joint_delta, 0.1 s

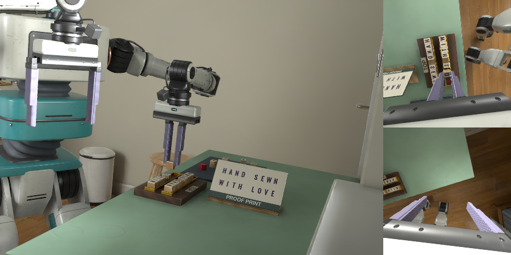R joints 111 37 -91 105 -71 96 -111, 417 -141 227, 0 0 -100, 0 -100 0, 128. L joints 63 63 -63 129 -98 99 -1, 347 254 81, 0 0 -100, -90 -43 0, 21. Torso joints 301. Base. Camera 1331 -632 418, -71 68 -17, 68 73 11

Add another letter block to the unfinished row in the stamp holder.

L495501497500494495499479 B500500500
